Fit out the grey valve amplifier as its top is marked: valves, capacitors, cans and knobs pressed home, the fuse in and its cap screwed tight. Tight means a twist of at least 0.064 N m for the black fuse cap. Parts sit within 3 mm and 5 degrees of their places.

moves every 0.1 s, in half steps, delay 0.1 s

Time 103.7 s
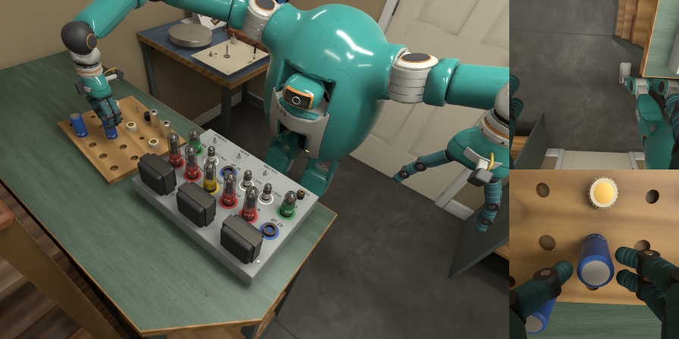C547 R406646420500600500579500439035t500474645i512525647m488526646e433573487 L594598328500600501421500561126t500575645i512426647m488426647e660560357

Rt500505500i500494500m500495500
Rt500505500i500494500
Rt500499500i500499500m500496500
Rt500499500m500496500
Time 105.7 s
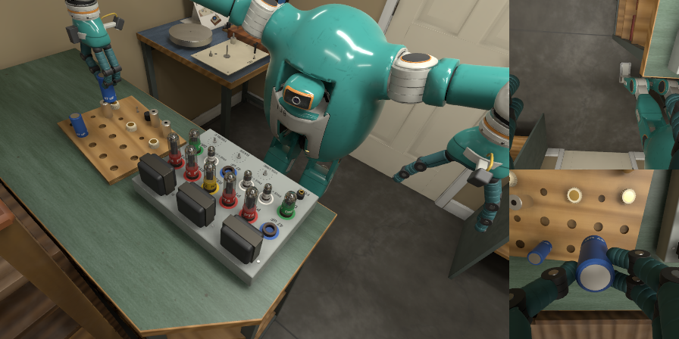C547 R421606409500600500583500444022t500479645i512519647m488518646e437558480 L594598328500600501421500561126t500575645i512426647m488426647e660560357

R591496438501488498500
R591498438501488498500
R590498439498486499500
R590496439498486499500e518488439
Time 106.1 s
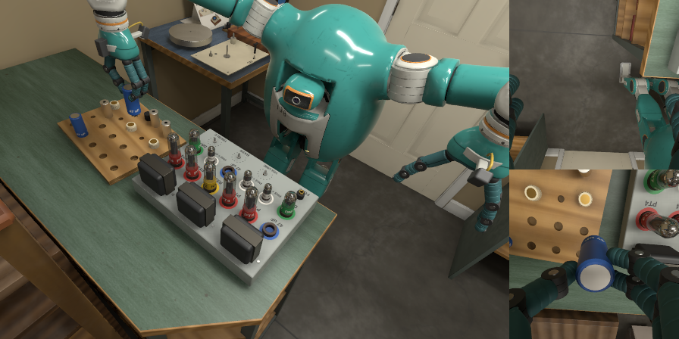C547 R441605395501600501588500452022t500479645i512519647m488518646e439557467 L594598328500600501421500561126t500575645i512426647m488426647e660560357

R591496438498488499500e524486433
R589496437500488500500e529490429
R589496437501488498500e532494426
R591498438499488497500e535498425
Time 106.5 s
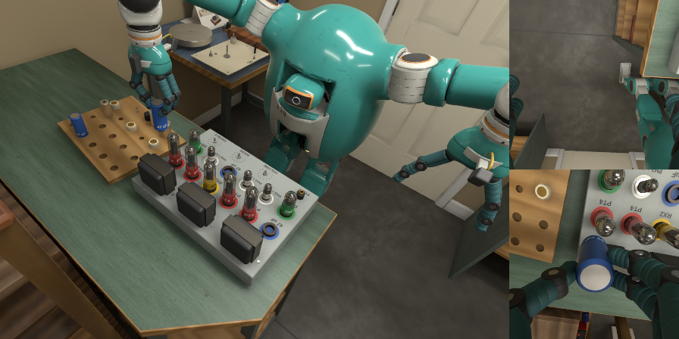C547 R460604382501600500592499461022t500479645i512519647m488518646e446554452 L594598328500600501421500561126t500575645i512426647m488426647e660560357

R591500438498488499500e541496427
R588496438498486499500e549492429
R591496438500486500500
R588498438500488500500
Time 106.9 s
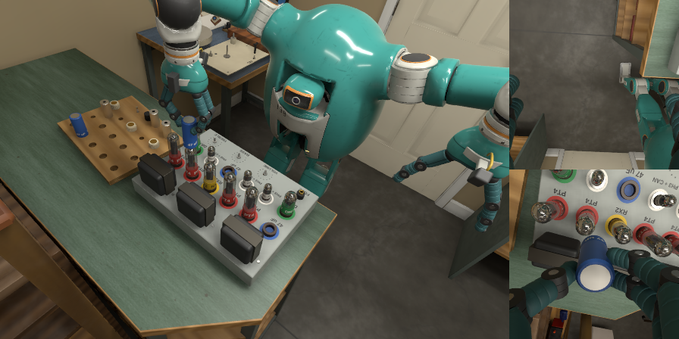C547 R480604368502600500595498470022t500479645i512519647m488518646e456553436 L594598328500600501421500561126t500575645i512426647m488426647e660559357

R591498438498488499500
R588496438498488499500
R588496438498488499500e580500436
R591498438498488499500e590500439
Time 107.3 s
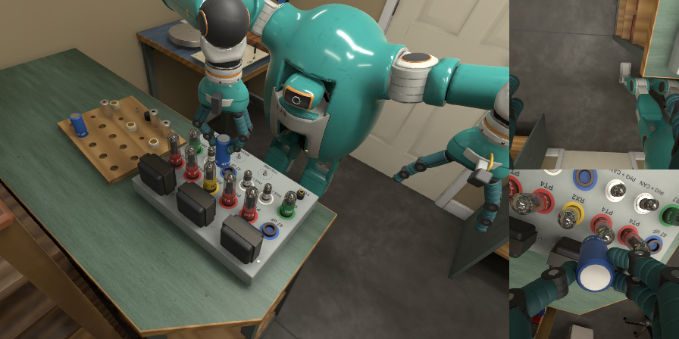C547 R499603355502600500598498479022t500479645i512519647m488518646e472554421 L594598328500600501421500561126t500575645i512426647m488426647e660560357

R591506438498486499500e597508444
R587516440498488499500
R572540450498490499500
R556564461498492499500
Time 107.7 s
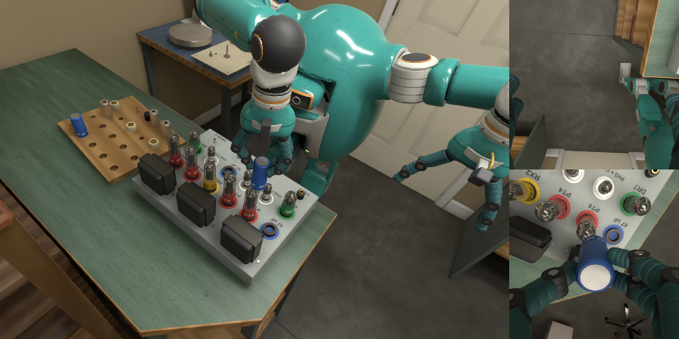C547 R518606341503600500599497488022t500479645i512519647m488518646e492559410 L595598328500600501421500561126t500575645i512426647m488426647e660560357

R530584476
R511592490500498500500
R501580498e487534495
R500556500
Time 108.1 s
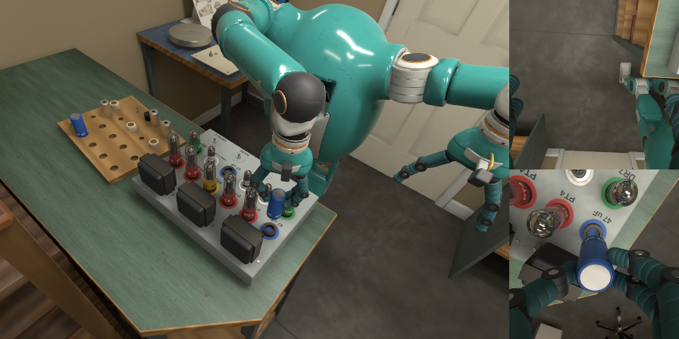C547 R524624337503600501600497491022t500479645i512519647m488518646e495568406 L594598328500600501421500561126t500575645i512426647m488426647e660560357

R500530500
Rt500524489i500479491m500480491
Rt500519493i500483494m500485494
hold
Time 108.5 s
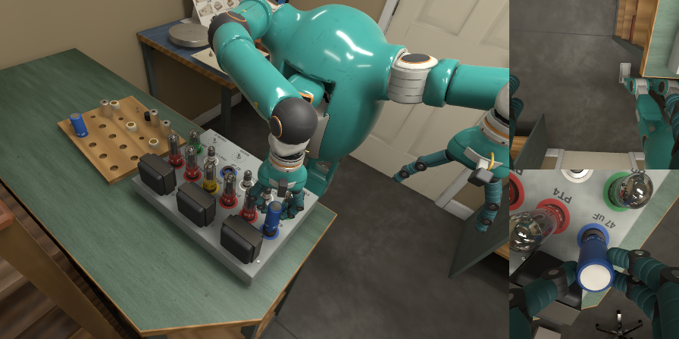C547 R524629337503600500600497491022t500479645i512519647m488518646e494570406 L594598328500600501421500561126t500575645i512426647m488426647e660560357

R500500500
R502506501499500502500
R502514501
R499518502
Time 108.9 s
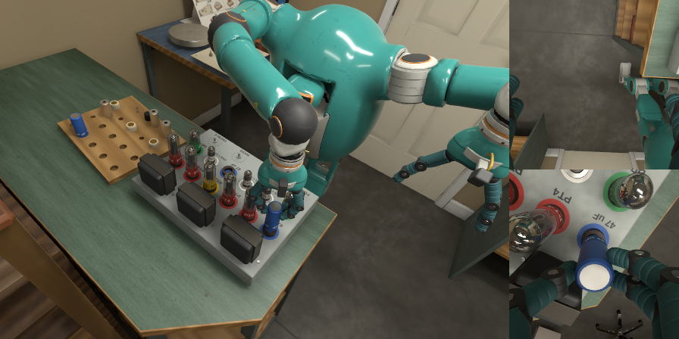C547 R524630337502600500600498491022t500479645i512519647m488518646e494571406 L594598328500600501421500561126t500575645i512426647m488426647e660560357

R500518500
R500518500t500522491i500481493m500483493
R502524501t500525489i500479492m500481492
R502530501t500527487i500477490m500479491
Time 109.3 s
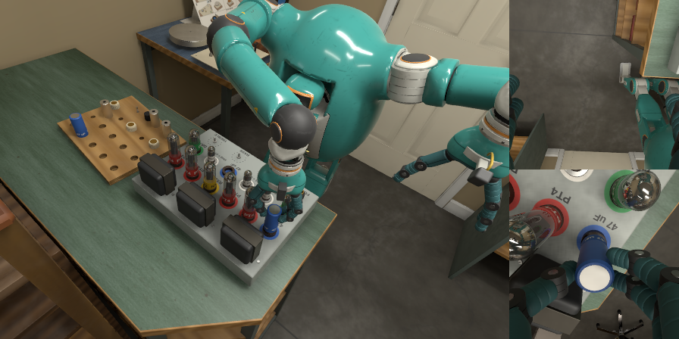C547 R524633337502600499600498491022t500479645i512519646m488517646e493572406 L594598328500600501421500561126t500575645i512426647m488426647e660560357

R500534500
R500534500502500501500t500527487i500477491m500480492
R500522500
R500512500
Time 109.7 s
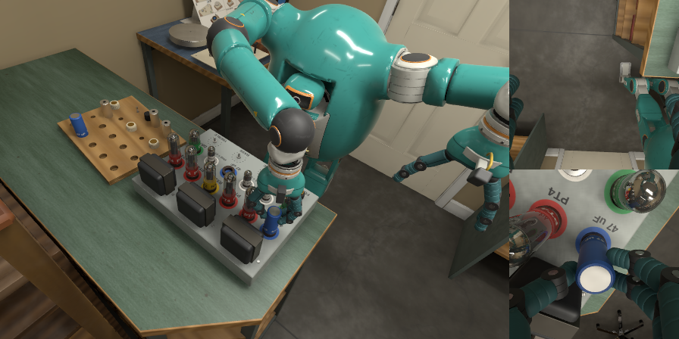C547 R524635337502600499600498491021t500479644i512519646m488517646e493573406 L595598329500600501421500561126t500575645i512426647m488426647e660560357

R500502500
R500500500
hold
hold
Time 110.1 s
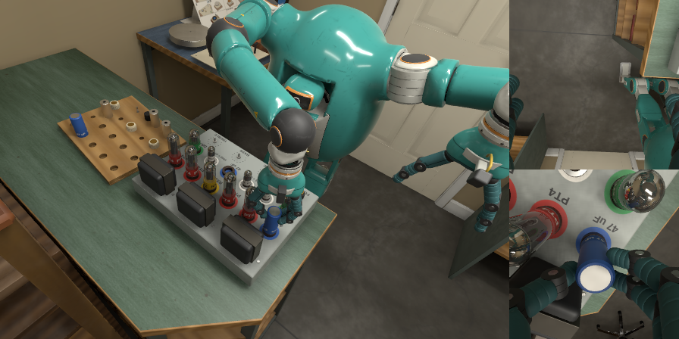C547 R524634337502600500600498491022t500479644i512519646m488517646e493573406 L594598328500600501421500561126t500575645i512426647m488426647e660560357

hold
Rt500521491i500482493m500484494
R500500500t500507498i500494499m500494499
Rt500499500i500501500m500501500
Rt500498500i500502500m500502500
R498496499t500497500i500503500m500503500
R500488500t500497500i500504500m500504500
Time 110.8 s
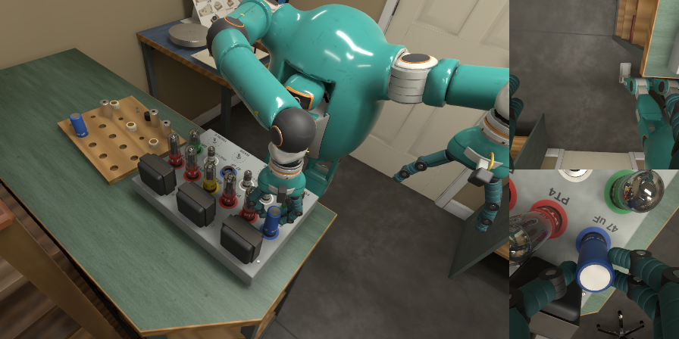C547 R524634337502600500600498491027t500477645i512521647m488520646e493573406 L594598328500600501421500561126t500575645i512426647m488426647e660560357

R500470500t500489500i500513500m500514500
R496452502t500491500
R486432508500502500500i500508499m500509500e494458510
R472424516500504500500i500503500e480450518
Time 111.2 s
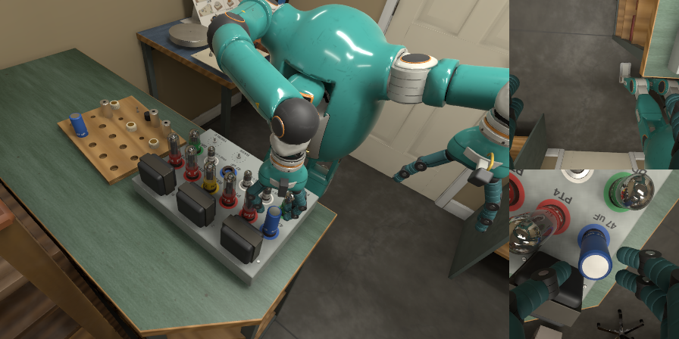C547 R524626338502600500600498491047t500467645i512532647m488532646e493567407 L594598328500600501421500561126t500575645i512426647m488426647e660560357

R447440531500506500500t500499501m500501500
R422462544500508500500
R408486552500510500500
R404498555503512499500e410488553
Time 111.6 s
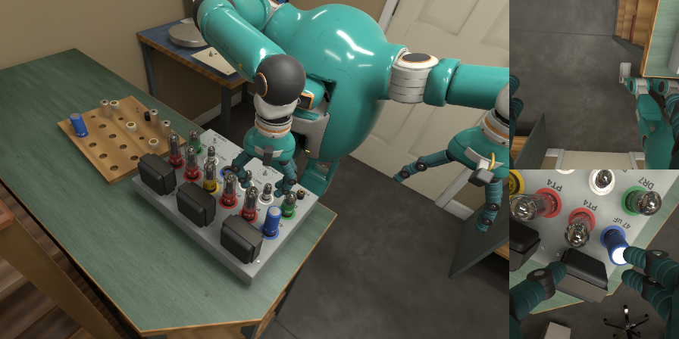C547 R511615345501600499599498486050t500466646i512534647m488533646e477560415 L594598328500600501421499561126t500575645i512426647m488426647e660560357

R407506554503512499500e418492556
R408508552502510501500e426496558
R405510553502510501500e428502562
R404506555500512500500e434502563
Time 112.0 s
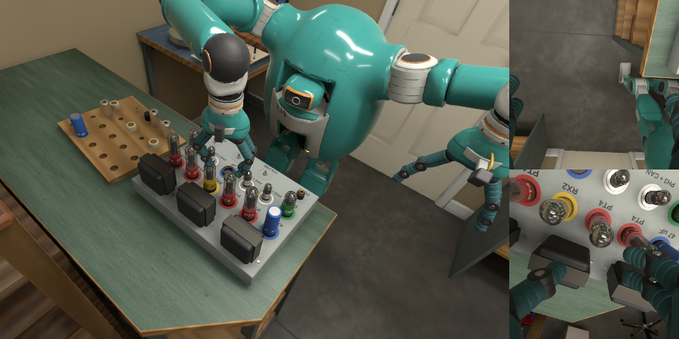C547 R491616357501600500598499478050t500466646i512534647m488533646e460559428 L595598328500600501421499561126t500575645i512426647m488426647e660560357

R404508555500512500500e439504566
R407506554500510500500e447502566
R408510552502510501500e453506563
R408510552502512501500e459506561
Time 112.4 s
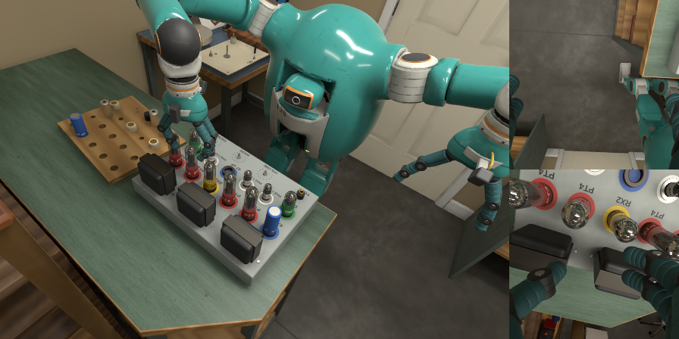C547 R470618369501600499595498470050t500466646i512534647m488533646e448560442 L594598328500600501421499561126t500575645i512426647m488426647e660560357

R408506552502512501500e465504563
R407508554500510500500e469506563
R405508553500510500500
R405506553500510500500
